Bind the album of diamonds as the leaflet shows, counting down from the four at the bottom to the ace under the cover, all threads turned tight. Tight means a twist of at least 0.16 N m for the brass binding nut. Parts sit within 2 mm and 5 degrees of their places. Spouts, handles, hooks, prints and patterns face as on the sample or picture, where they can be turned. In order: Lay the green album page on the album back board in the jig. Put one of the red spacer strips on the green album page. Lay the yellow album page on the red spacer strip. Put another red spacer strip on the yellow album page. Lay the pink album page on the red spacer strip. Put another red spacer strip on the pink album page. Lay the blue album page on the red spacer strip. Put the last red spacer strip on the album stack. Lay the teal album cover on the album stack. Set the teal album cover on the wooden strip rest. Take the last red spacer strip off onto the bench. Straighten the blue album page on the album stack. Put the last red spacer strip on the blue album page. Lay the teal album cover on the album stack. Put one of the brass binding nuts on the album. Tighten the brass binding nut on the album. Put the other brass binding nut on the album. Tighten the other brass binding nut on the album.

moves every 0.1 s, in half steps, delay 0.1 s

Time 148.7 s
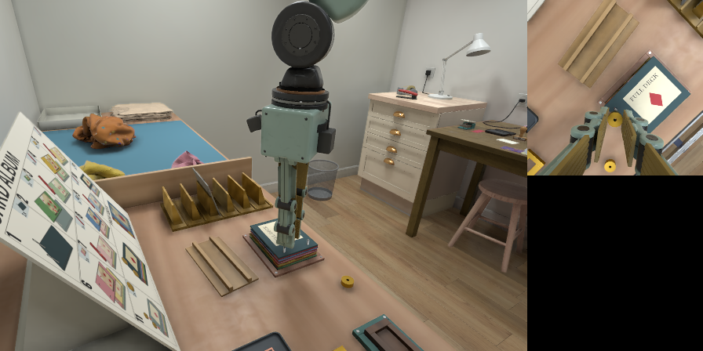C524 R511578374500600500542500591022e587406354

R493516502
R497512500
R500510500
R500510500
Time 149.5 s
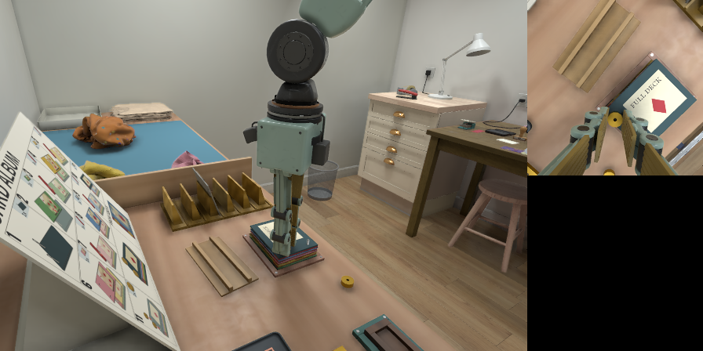C524 R509583375500600500542500591022e584410355

R500502500
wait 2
R500502500500534500500
R500502500500568500500
R500502500500586500500
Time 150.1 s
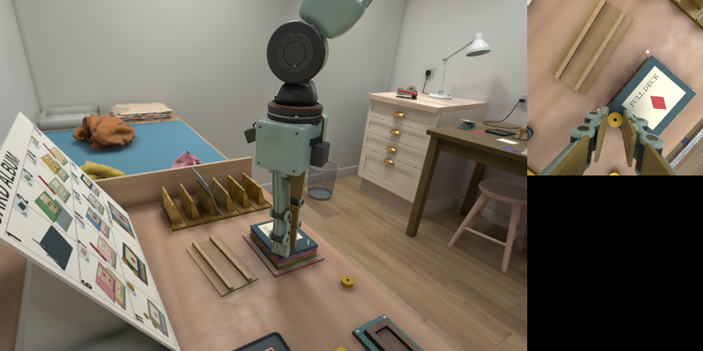C524 R509583375500600500556500583022e584410355

R500502500500586500500
R500502500500584500500
R500502500500584500500
R500502500500584500500
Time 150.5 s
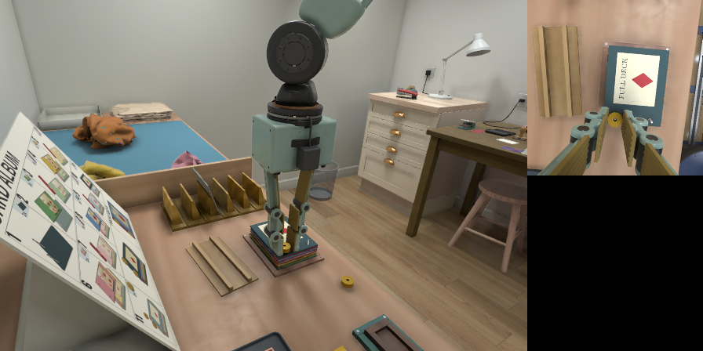C524 R509583375500600500593500536022e584410355

R500502500502584501500
R500502500502584501500
R500502500500584500500
R500502500499584502500
